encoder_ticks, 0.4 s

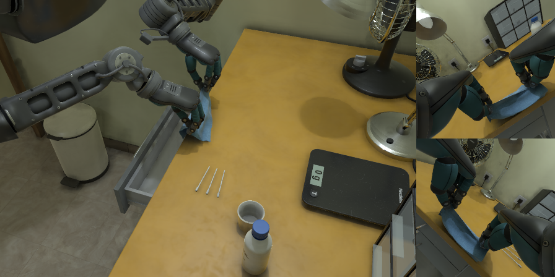R joints 58 56 -69 125 39 -60 52, 513 -121 953, 15 11 -98, 91 37 18, 0, tips 15 42 125, 22 49 125, 4 51 126, -13 47 122. L joints 54 21 -67 119 13 -103 76, 494 -4 977, 19 -4 -98, -98 -10 -19, 0, tips 15 -33 124, 22 -47 124, 4 -45 125, -12 -47 122. Torso joints 331. Base. Camera 865 -679 1561, -34 62 -71, 88 48 0
2710,2685,1261,3470,2493,1371,2634,0,15,42,125,22,49,125,4,51,126,-13,47,122,2658,2285,1291,3399,2198,879,2915,0,15,-33,124,22,-47,124,4,-45,125,-12,-47,122,331,0,0,2048

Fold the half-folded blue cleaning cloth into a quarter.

2682,2712,1255,3511,2476,1365,2654,0,16,55,121,21,42,122,4,47,124,-13,47,122,2633,2277,1281,3425,2195,851,2932,0,16,-42,121,20,-40,122,4,-43,124,-12,-48,122,331,0,0,2048
